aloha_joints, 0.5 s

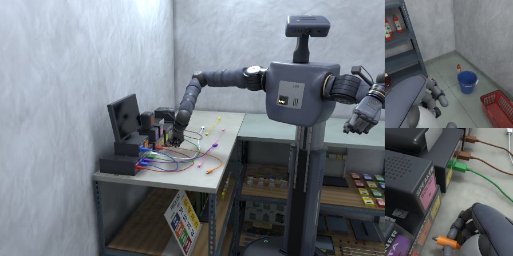R joints 67 81 -98 108 -127 85 20, 394 -542 20, 48 -27 -83, -81 -50 -31, 2, tips 18 34 107, 18 57 108, 7 45 65, -10 42 58, -22 41 52. L joints 121 107 -96 133 -91 68 -121, 400 359 309, 17 -47 -86, -94 -34 0, 15, tips 17 -26 106, 17 -68 108, 7 -44 74, -10 -40 66, -21 -39 60. Torso joints 768. Base. Camera 1485 765 636, -67 -68 -29, -71 70 0
[2.109, 1.867, -1.682, 2.322, -1.597, 1.187, -2.116, 0.16, 0.017, -0.026, 0.106, 0.017, -0.068, 0.108, 0.007, -0.044, 0.074, -0.010, -0.040, 0.066, -0.021, -0.039, 0.060, 1.164, 1.408, -1.704, 1.879, -2.221, 1.488, 0.345, 0.02, 0.018, 0.034, 0.107, 0.018, 0.057, 0.108, 0.007, 0.045, 0.065, -0.010, 0.042, 0.058, -0.022, 0.041, 0.052, 0.768, 0.000, 0.000, 0.000]

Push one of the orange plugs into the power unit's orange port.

[2.109, 1.868, -1.682, 2.322, -1.597, 1.187, -2.116, 0.16, 0.017, -0.026, 0.106, 0.017, -0.068, 0.108, 0.007, -0.044, 0.074, -0.010, -0.040, 0.065, -0.021, -0.039, 0.060, 1.165, 1.411, -1.696, 1.832, -2.209, 1.464, 0.296, 0.00, 0.018, 0.037, 0.105, 0.019, 0.052, 0.106, 0.007, 0.045, 0.065, -0.010, 0.042, 0.057, -0.021, 0.041, 0.052, 0.768, 0.000, 0.000, 0.000]
